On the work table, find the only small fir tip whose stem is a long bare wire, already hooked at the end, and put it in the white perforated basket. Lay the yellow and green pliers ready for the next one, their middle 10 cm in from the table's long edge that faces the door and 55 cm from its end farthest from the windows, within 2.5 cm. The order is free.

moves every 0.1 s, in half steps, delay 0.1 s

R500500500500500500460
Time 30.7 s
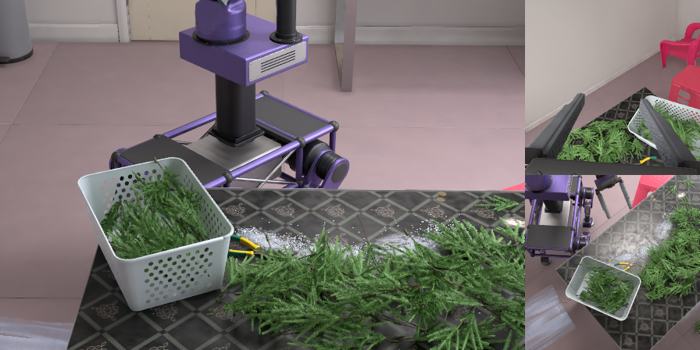C531 R487635648472539412421542544080e468586780

R508514497502498498460
R523538493507494497460
R540564490510488497470
R552580487513486496500
R557590486515484496500
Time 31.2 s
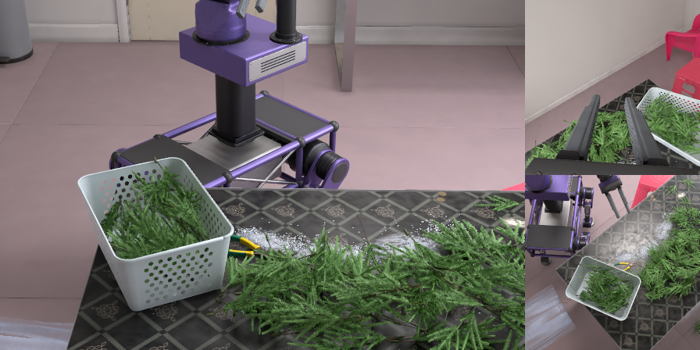C531 R495647646479546413419541541034e464589771

R559594484517482496500
R559594486516482498500
R559594486518482501500
R559594486518482501500
R559592486518482501500
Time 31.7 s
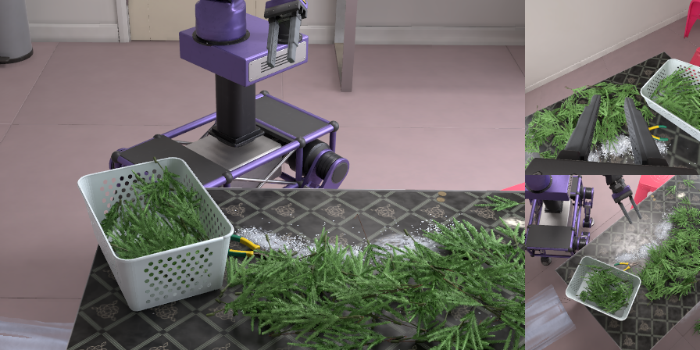C531 R511673642493559420413536534034e461598751

R558592488518482503500
R558594488518482505500e502556428
R558594488518480505500
R556592488517480507500
R556590488515480508500
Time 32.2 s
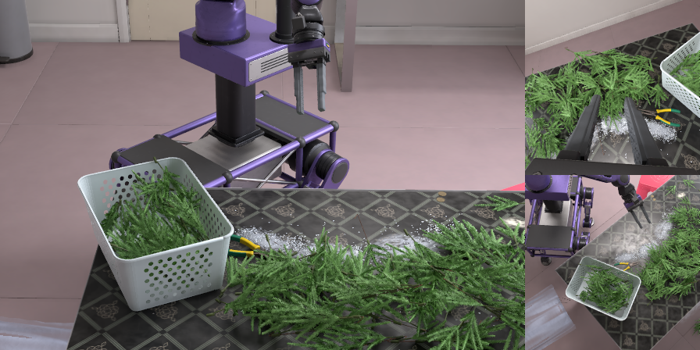C531 R525695639502571429407528525034e462610736

R556592488515480508500
R556592488517480510500
R554592488516480512500
R554592488514478512500
R554592488512478514500
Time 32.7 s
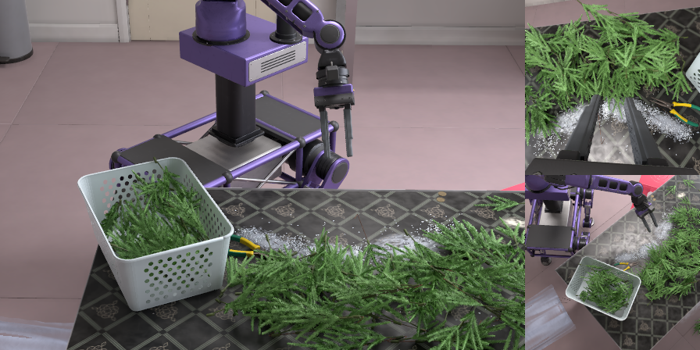C531 R540720636507581442402516510034e471628721

R554592488512478516500
R554590488512478516500
R546578488508482513500
R536560491507486511500
R521536495503490507500
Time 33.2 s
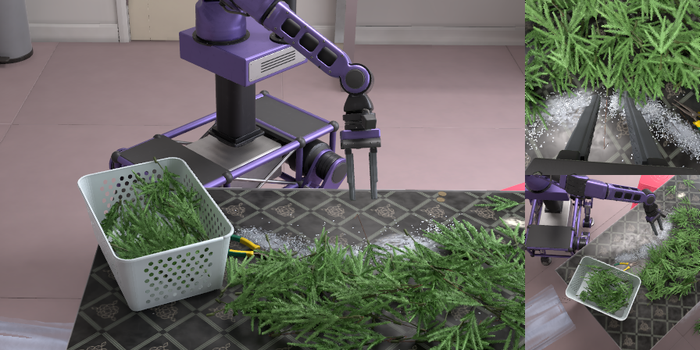C531 R554745633505588452400501491034e487653712

R508514497
hold
hold
hold
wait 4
R501518492500502500481
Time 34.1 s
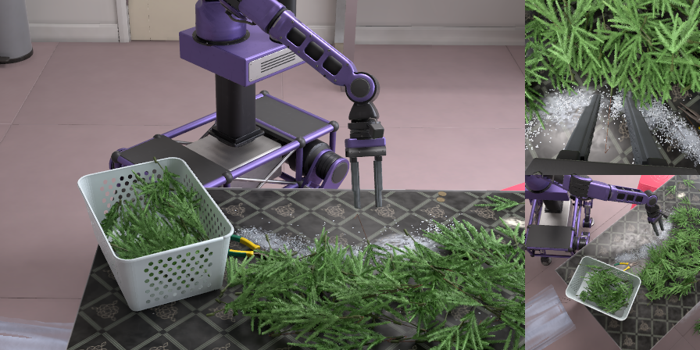C531 R555746632505588452401500489034e489655712

R502538484
R505562479500502500500
R505572479500502500500
R504572484500502500500
R501558490
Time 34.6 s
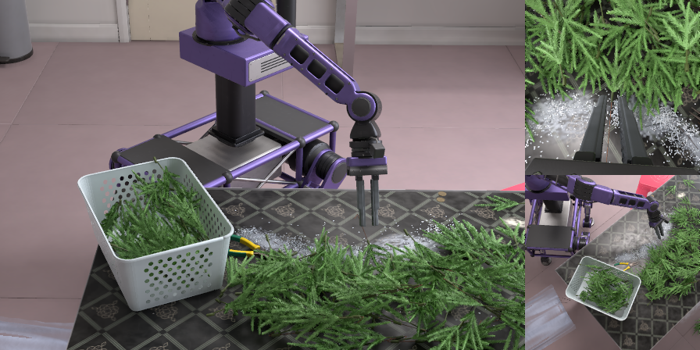C531 R556758628504588453400500491015e493666711

R501542496
R500532500
R500516500
hold
hold
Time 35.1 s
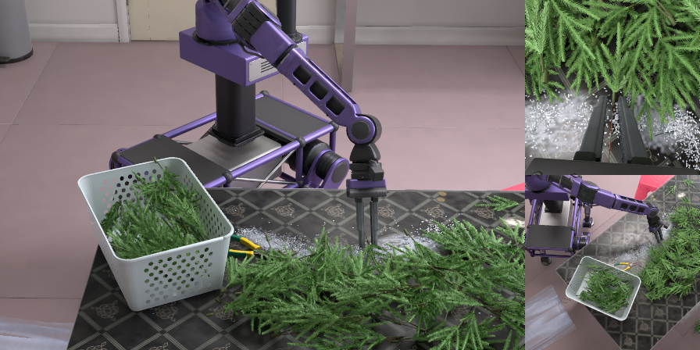C531 R556769627504588452400500491015e496674711

hold
R500500500500500500485
hold
hold
hold
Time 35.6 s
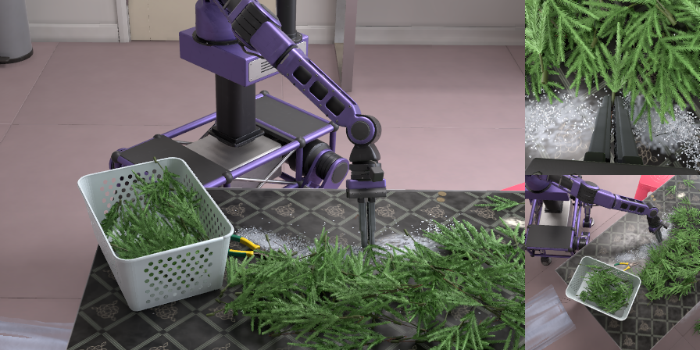C531 R556769627504588452400500491003e496674711

R500488500
R500468500
R500442500
R500424500
R500424500
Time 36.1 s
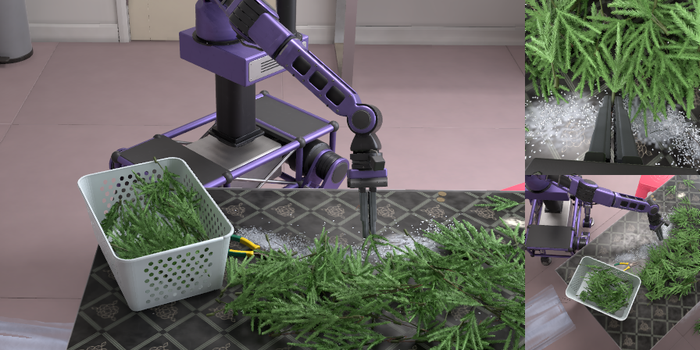C531 R556758627504588452400500491003e494667711

R500440500
R500462502
hold
R500498500
hold
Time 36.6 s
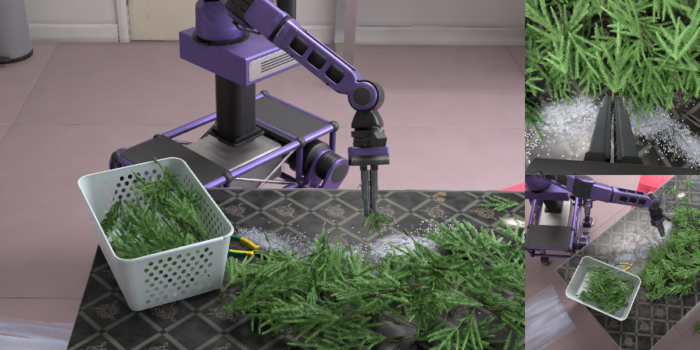C531 R556749627504588452400500492003e492661711

hold
hold
hold
R500502500
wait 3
R480484501
R457464502500498500500
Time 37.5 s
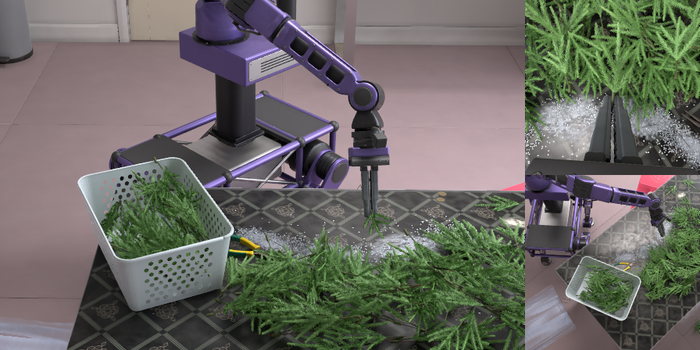C531 R556749627504588452400500491003e491660711

R434444499500496500500
R423438499500494500500
R415434500500494500500
R413438502502496500500
R411444501502496500500
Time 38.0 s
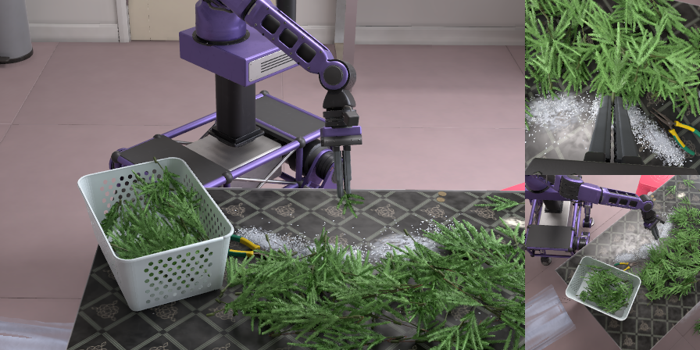C531 R537734627506587452401500487003e471644713

R407448501500494500500
R405454501500494500500e416468524
R403458500502494500500
R399466500502494500500
R397472501500492500500
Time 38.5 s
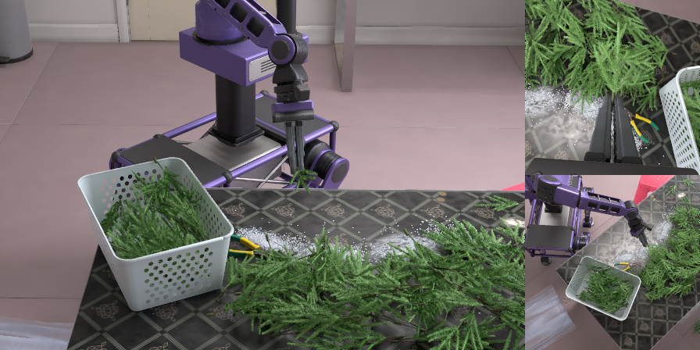C531 R511721627508588453402500482003e449635720

R395478499500492500500
R395482499500494500500
R395490501500494500500
R395494501500494500500
R395498501500494500500
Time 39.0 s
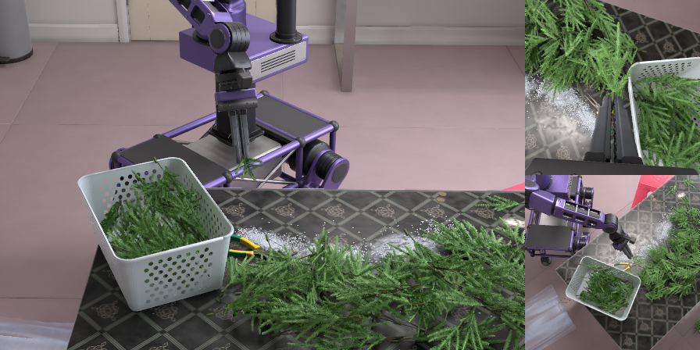C531 R483716627511588453403500476003e430634729

R395500499500494500500
R393498499500494500500
R393500501500494500500
R393500501500492500500
R393502499500492500500
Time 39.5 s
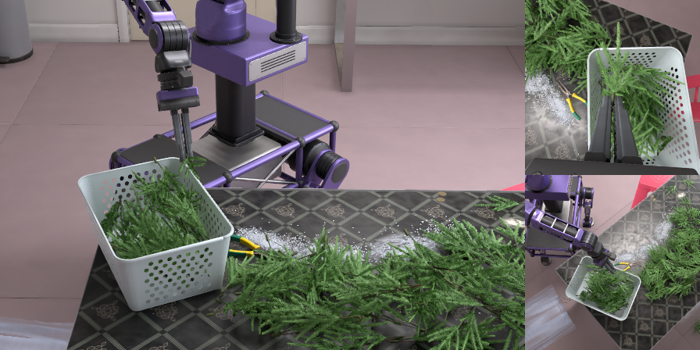C531 R454716628514588454404500470003e414640737

R393502499500494500500
R395508501500494500500
R407530501500494500500
R421558501500496500500
R450580499
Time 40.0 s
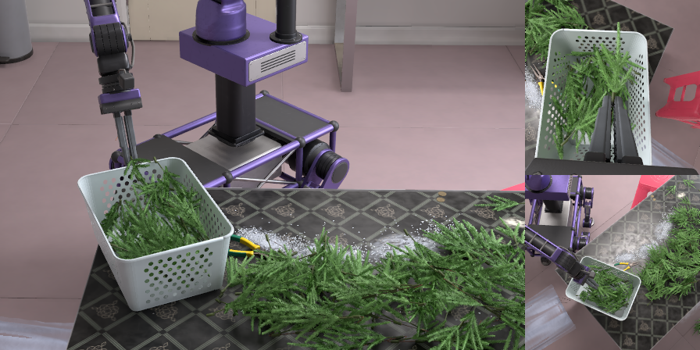C531 R429718628517588455406500465003e406648742

R476590499
R494578499
R498558500
R500544500500498500500
R500536500
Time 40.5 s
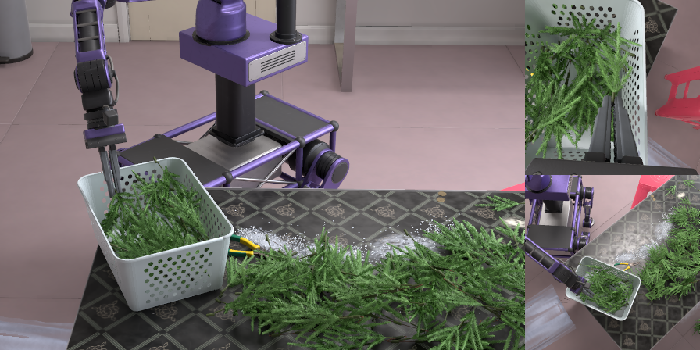C531 R422740628517588455407500464003e403662740

R500520500
hold
hold
hold
R504504501502500500523
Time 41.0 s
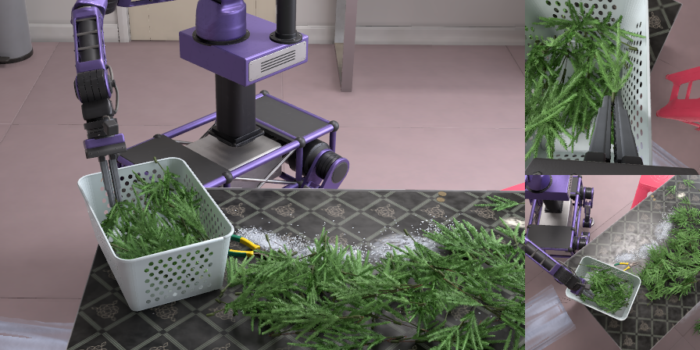C531 R422743628518588455407500464003e403663740

hold
hold
R502504500500500500500
R499492504
R496474514
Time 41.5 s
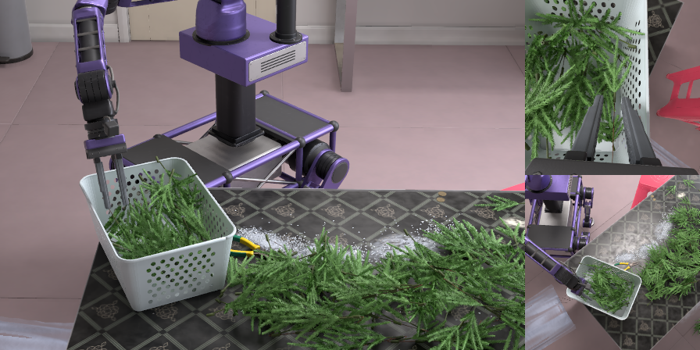C531 R422743628518588455407500464026e403663740

R493448519
R491428523
R493416517
R494412511
R499422504
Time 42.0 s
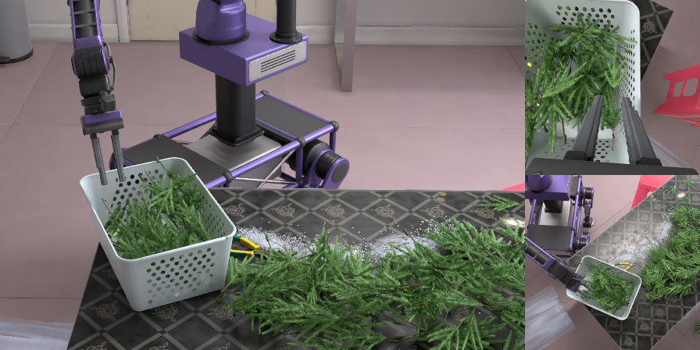C531 R420729632517588455407500464026e401654746

R500440502
R500464500
hold
hold
hold
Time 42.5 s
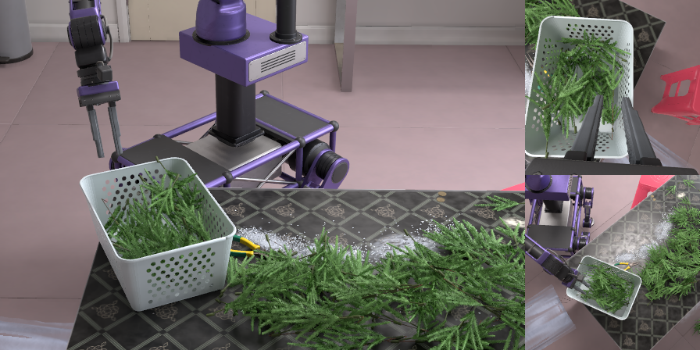C531 R420715633517588455407500464026e402647748

R526500502500496500500
R556500506500494500500
R584500508502490502500
R596500510502488502500
R606500509502486500500
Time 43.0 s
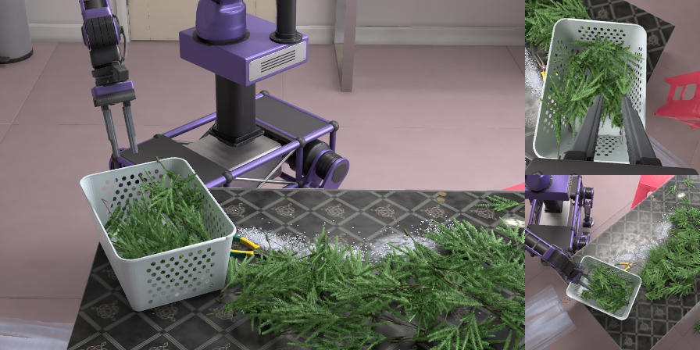C531 R433715634519588457409500459026e405644746

R605500511504486501500
R607500511504488501500
R607502511502488502500e530490474
R605502511502486502500
R605504511502486500500
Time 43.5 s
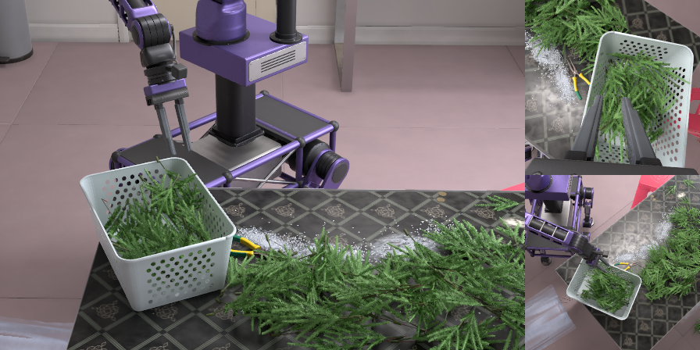C531 R459715637523589461414500449026e411640740

R604514511502486500500
R598532510502488500500
R584558508502488500500
R564578507500490500500
R538592503500492500500
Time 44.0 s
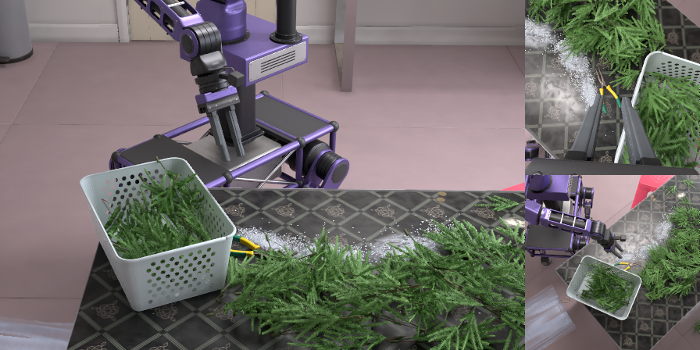C531 R487725639526590466421500438026e422644729

R520600503
R506604499500498500500
R502600500500496500500
R500582500
R500558500
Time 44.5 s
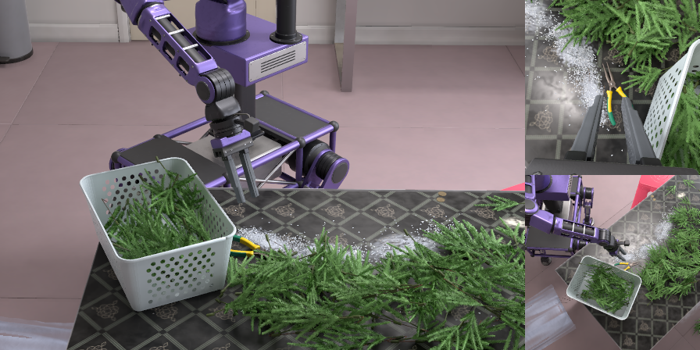C531 R491751640528590468424500435026e425657723

R500530500
hold
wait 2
R500500500
hold
R500510500500500500496
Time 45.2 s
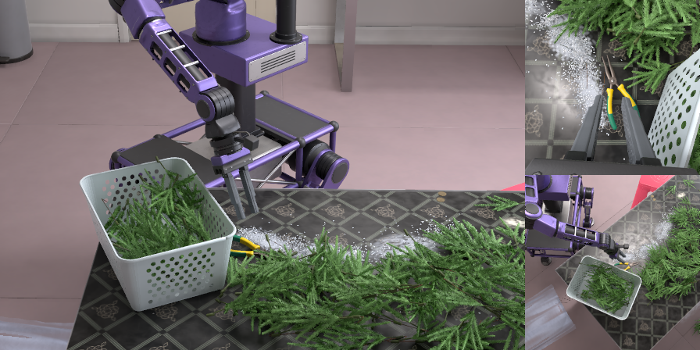C531 R491757640528590467424500435026e425659722

R500528500
R502550500
R502568502
R502568502
R502552502
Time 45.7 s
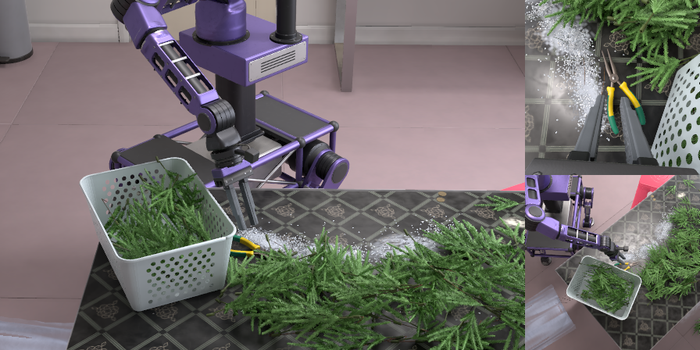C531 R492769640528590468424500435022e427667720

R502536500
R500530500
R500520500
hold
R500500500
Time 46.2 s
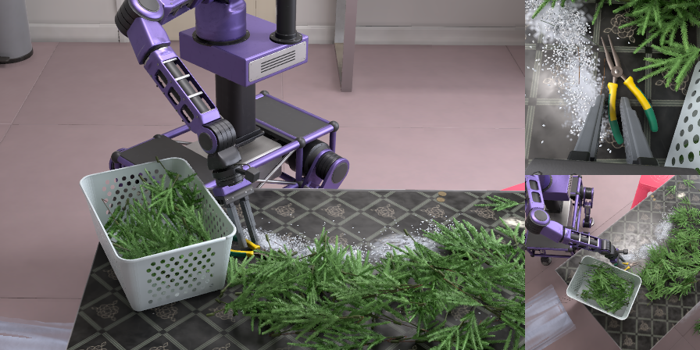C531 R492777640528590467424500435022e429671719

R500500500
hold
hold
hold
hold
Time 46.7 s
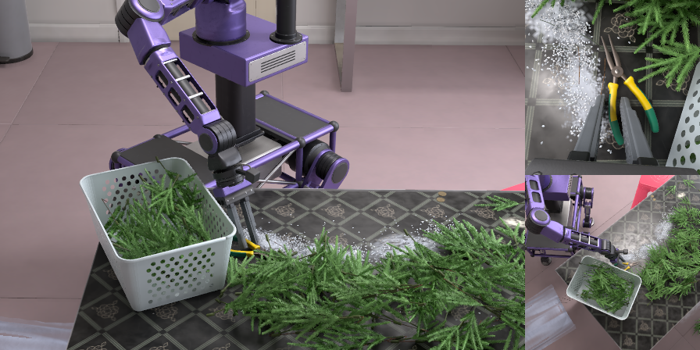C531 R492777640528590467424500435022e429671719

R500500500500500500478
hold
hold
hold
R500492500
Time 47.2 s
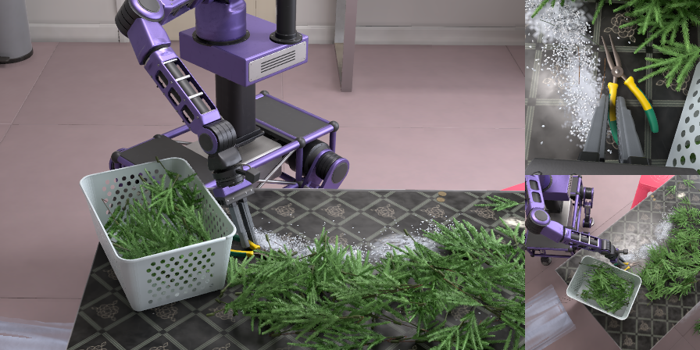C531 R492777640528590467424500435010e429671719

R504476503
R508454503
R509438505e486464512
R509436505e488466510
R507448505e495468507
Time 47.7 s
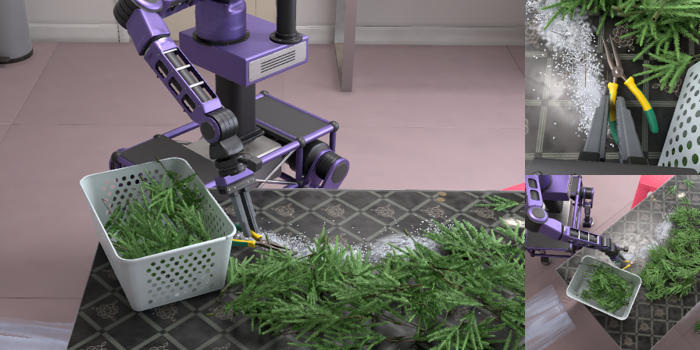C531 R493769641528590467424500435010e428665720

R505466505
R504484503
hold
hold
hold
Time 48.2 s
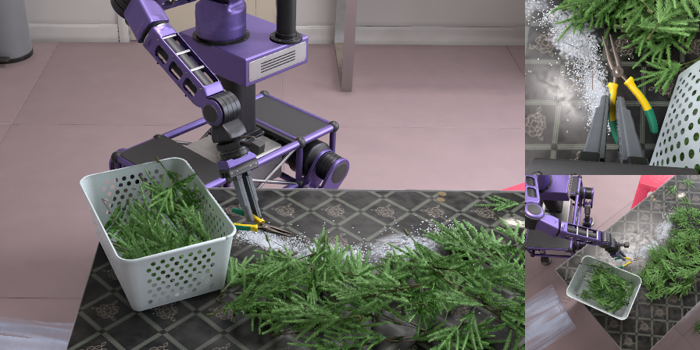C531 R494761642528590468424500435010e427660721

R518500517500496500500
R541500538500494500500
R563500555500492500500
R571500567500488500500
R579500572500488500500
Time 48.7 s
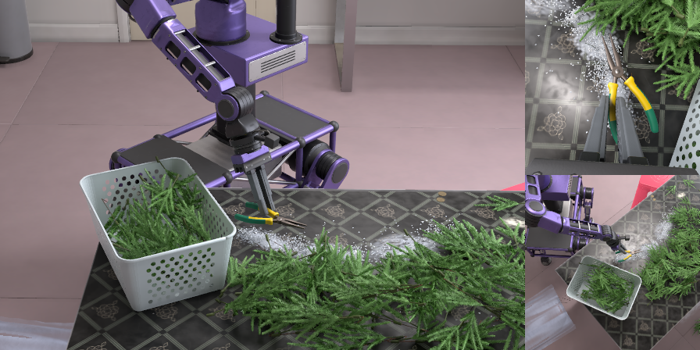C531 R506761653530590469429500430010e431655720

R578500574500488500500e534480489
R581500572500488500500e534490487
R580502574500488500500
R580502574500488500500
R579508572500488500500
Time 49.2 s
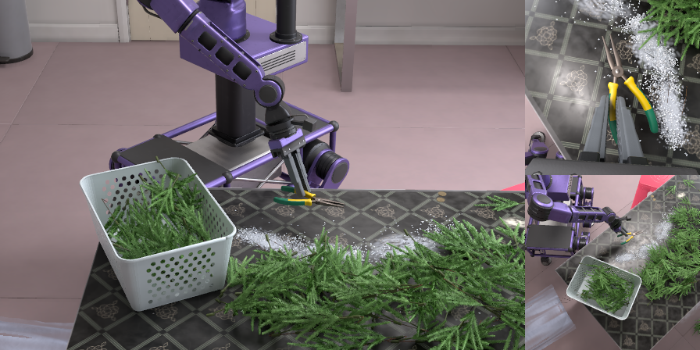C531 R528761673533590473437500423010e442651716

R574524565500490500500e539528479
R564542560500490498500
R543554538500494498500
R521556519
R507546507
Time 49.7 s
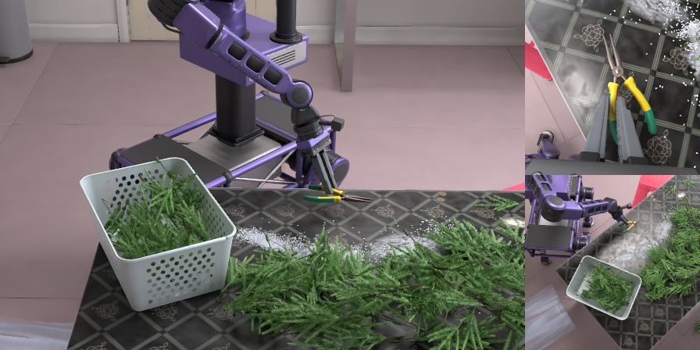C531 R542771685535590475442500419010e449660712

R500530502
R498514500
hold
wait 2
R500500500
R500500500500500500516
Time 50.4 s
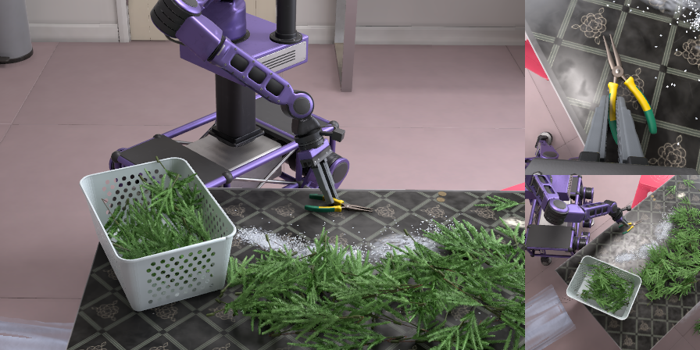C531 R542777686535590475442500419010e451666711

hold
hold
hold
R500496500
R498472502
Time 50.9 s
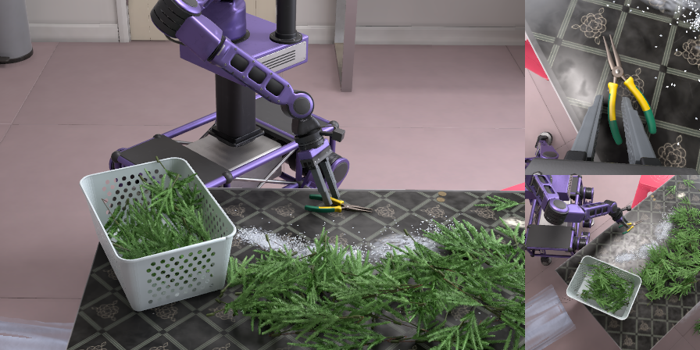C531 R542777686535590475442500419026e451666711

R495442503
R486416510e477428519
R480404515e472422526
R477416517
R482440514
